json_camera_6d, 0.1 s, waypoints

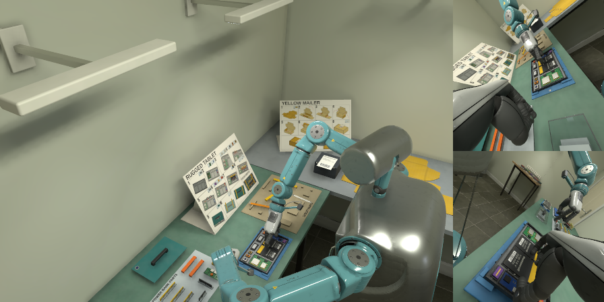R 193 383 1467, 4 86 51, -56 44 -70, 33, tips 15 13 110, 15 81 111, 6 43 70. L 25 446 1282, 2 84 55, -13 54 -83, 0, tips 21 -44 80, 17 -47 124, 6 -43 74. Base. Camera 1145, -2 -84 -55
{"right": {"position": [0.193, 0.383, 1.467], "rotation": [0.829, 0.258, -0.496, -0.558, 0.439, -0.704], "gripper": 0.033, "thumb": [0.015, 0.013, 0.110], "index": [0.015, 0.081, 0.111], "middle": [0.006, 0.043, 0.070]}, "left": {"position": [0.025, 0.446, 1.282], "rotation": [0.991, 0.056, -0.122, -0.132, 0.545, -0.828], "gripper": 0.000, "thumb": [0.021, -0.044, 0.080], "index": [0.017, -0.047, 0.124], "middle": [0.006, -0.043, 0.074]}, "base": [0.000, 0.000, 0.000]}

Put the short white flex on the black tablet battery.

{"right": {"position": [0.221, 0.324, 1.481], "rotation": [0.506, 0.443, -0.740, -0.862, 0.280, -0.422], "gripper": 0.013, "thumb": [0.017, 0.028, 0.106], "index": [0.017, 0.067, 0.108], "middle": [0.006, 0.043, 0.074]}, "left": {"position": [0.026, 0.445, 1.282], "rotation": [0.991, 0.055, -0.121, -0.131, 0.552, -0.823], "gripper": 0.000, "thumb": [0.021, -0.044, 0.081], "index": [0.017, -0.047, 0.125], "middle": [0.006, -0.043, 0.074]}, "base": [0.000, 0.000, 0.000]}
